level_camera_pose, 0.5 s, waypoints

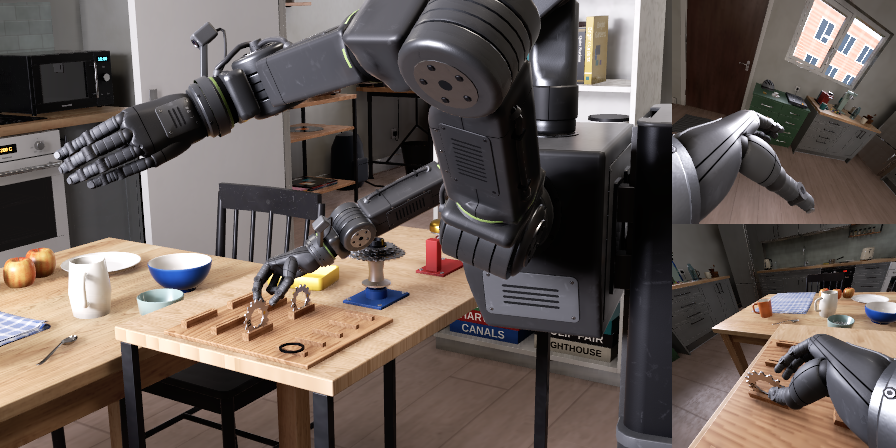R -136 506 1571, -41 70 -59, -82 0 57, 18, tips 13 24 105, 20 55 106, 5 55 105, -8 34 56, -18 33 50. L -259 143 969, -83 45 33, 37 0 93, 81, tips 13 10 103, 18 -89 104, 3 -89 105, -11 -90 102, -24 -88 86. Base. Camera 567, -1 23 97, 100 3 0
R466626643459570441418500557018t500500500i500500500m500500500r500500500l500500500 L435536492417545533537500593081t500500500i500500500m500500500r500500500l500500500 B500500500

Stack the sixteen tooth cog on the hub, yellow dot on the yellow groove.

R465628642459570441418500557011t500505500i500495500m500497500l499500500 L435536492417544533537500593081
